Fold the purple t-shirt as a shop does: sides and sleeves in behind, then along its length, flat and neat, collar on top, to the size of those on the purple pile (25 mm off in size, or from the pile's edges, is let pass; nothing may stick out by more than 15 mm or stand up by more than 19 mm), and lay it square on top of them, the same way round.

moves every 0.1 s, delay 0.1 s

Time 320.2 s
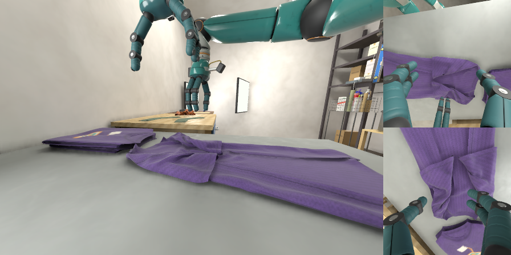C510 R508500363499600499449499414079t500451646i512547647m488547647e572453329 L485477317501599485407507536115t500567645i512435646m488435647e439430267 E472510

R524487498500494500500i500504500m500504500
R525488498500495499500t500497500m500504500
R524490498500496499500t500496500i500504500m500504500
R521492499500496500500
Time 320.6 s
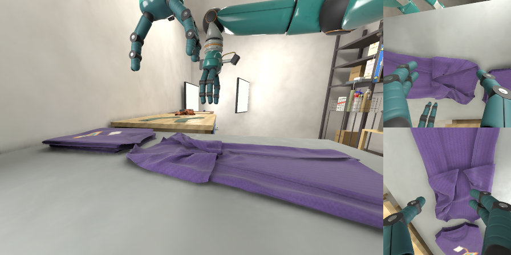C510 R519494362500600499457499410088t500447646i512552647m488552647e582451325 L485477317501599485407507536115t500567645i512435646m488435647e439430267 E472510

R517494499500497500500t500496500i500504500m500504500
R513496499500497499500t500497500i500503500
R509498499t500496500i500504500m500504500
R506499500500499500500
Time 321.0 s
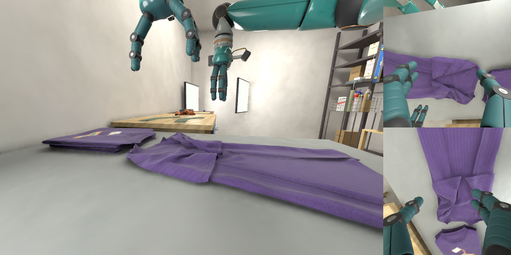C510 R525492362500600500461500408096t500443646i512556647m488556647e586450323 L485477317501599485407507536115t500567645i512435646m488435647e439430268 E472510

R503499500
hold
hold
hold
R500500500500501500500t500503500i500499500
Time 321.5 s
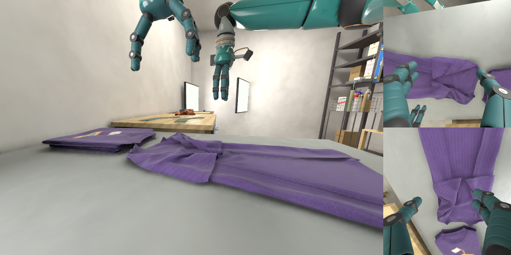C510 R526492362500600500461499408099t500441646i512557647m488557647e587450322 L485477317501599485407507536115t500567645i512435646m488435647e439430267 E472510

R500501500500502500500t500509500i500495500m500496500
R500502499500503500500t500504500i500496500m500497500
R500503498500505500500t500503500i500496500
R500503498500507500500i500497500m500497500
